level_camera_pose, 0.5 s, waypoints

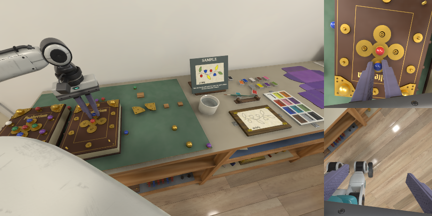R 385 186 -7, 0 100 0, 80 0 -60, 128. L -293 395 347, 0 100 0, -89 0 -45, 18. Base. Head 27 46. Camera 481, 0 72 69, 100 0 0
R596547248500600500580500440128 L427599337500600500411500455018 B500500500 E500500

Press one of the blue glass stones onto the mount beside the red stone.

L427599337500600500411500455000
